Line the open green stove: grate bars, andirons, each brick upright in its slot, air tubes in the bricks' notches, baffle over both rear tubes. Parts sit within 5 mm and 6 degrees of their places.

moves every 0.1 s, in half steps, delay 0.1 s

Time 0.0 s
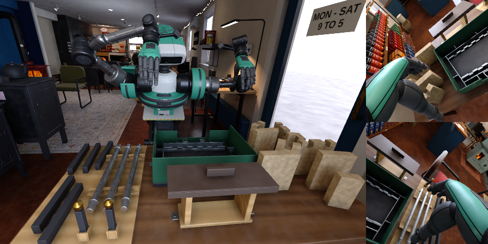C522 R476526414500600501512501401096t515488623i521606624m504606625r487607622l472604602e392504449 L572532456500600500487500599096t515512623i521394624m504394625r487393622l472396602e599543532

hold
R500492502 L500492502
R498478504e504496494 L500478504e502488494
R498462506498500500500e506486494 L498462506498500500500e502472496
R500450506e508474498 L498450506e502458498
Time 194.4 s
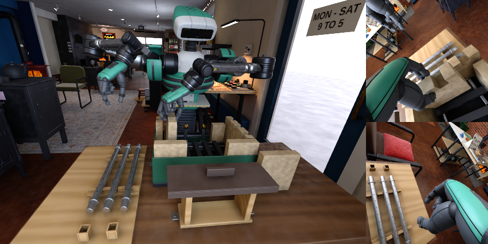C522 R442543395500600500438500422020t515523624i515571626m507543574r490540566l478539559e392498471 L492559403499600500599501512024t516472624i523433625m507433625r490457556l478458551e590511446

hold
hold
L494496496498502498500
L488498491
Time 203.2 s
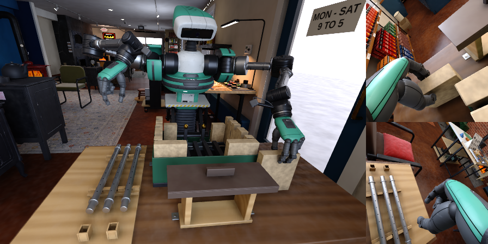C522 R442543395500600500438500422020t515523624i515571626m507543574r490540566l478539559e392498471 L590580375501600500489501599028t515475624i524432625m506432625r490460566l478461559e626510474

Lt503474490i498514495m499513495
Lt502476492r500500497l501499497
L500496500t502475491i498516496m500514495r500500497
L500486500r500500497l500500498
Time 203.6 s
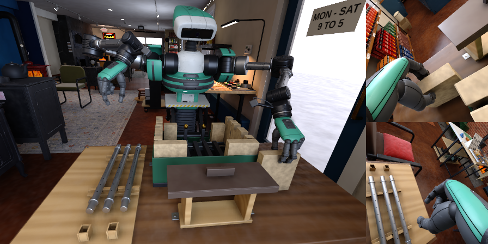C522 R442543395500600500438500422020t515523624i515571626m507543574r490540566l478539559e392498471 L590580375501600500489500599024t515473624i523433625m506433624r490460562l479460556e626510474

L500472500r500500497l500500498
L500444500t503474491l500500498
L498420502r500499497l500499498
L496396502e503464512
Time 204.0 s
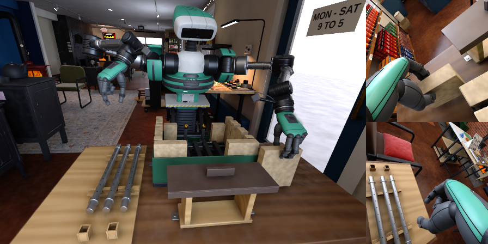C522 R442543395500600500438500422020t515523624i515571626m507543574r490540566l478539559e392498471 L590571375501600500488500599024t515473624i523434625m507434625r490460559l478459553e627508475

L498382502i499514495l500499498e498460506
L498378500r500499499e496464506
L498384500e494466504
L494382502e490462501
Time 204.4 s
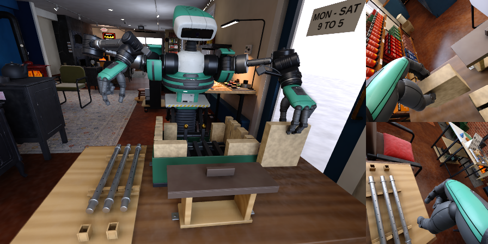C522 R442543395500600500438500422020t515523624i515571626m507543574r490540566l478539559e392498471 L590546375501600499488501599024t515473624i524434625m507434625r490459557l478458551e626500477

L484388505r499499499e486464495
L451416512e484470491
L417448522e479468487
L395476527e475474479
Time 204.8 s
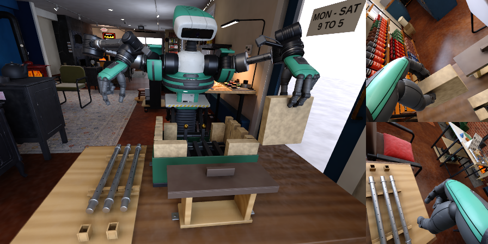C522 R442543395500600500438500422020t515523624i515571626m507543574r490540566l478539559e392498471 L580529378500600500489501599024t515473624i524434625m507434625r490458556l478458551e623493475

L391486527e471476475
L391496527e464478470
L391494527e460478468
L391490529e454476466
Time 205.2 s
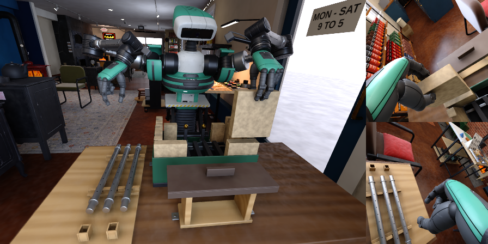C522 R442543395500600500438500422020t515523624i515571626m507543574r490540566l478539559e392498471 L556528384501600500488500599024t515473624i524434625m507434625r490458556l478458551e615488468

L391490529e448474467
L391494529e442476465
L395502527e440480467
L417534520e450496468
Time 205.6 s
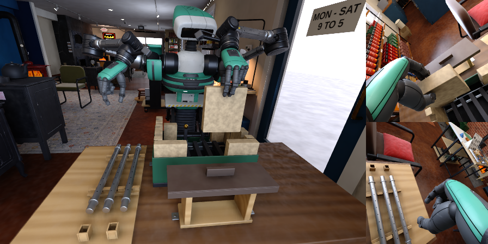C522 R442543395500600500438500422020t515523624i515571626m507543574r490540566l478539559e392498471 L532528390501600500489500599024t515473624i524434625m507434625r490458556l478458551e603483461

L445568515e469516472
L476592507e489528479
L496600502e497534482
L502588502e497532484
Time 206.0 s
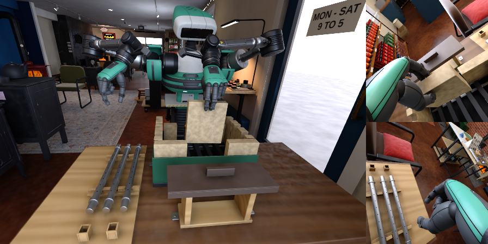C522 R442543395500600500438500422020t515523624i515571626m507543574r490540566l478539559e392498471 L525547391501600500488500599024t515473624i524434625m507434625r490458556l478458551e599488456

L500570502e501530488
L500544502e500520492
L500524504e498508496
L500504502
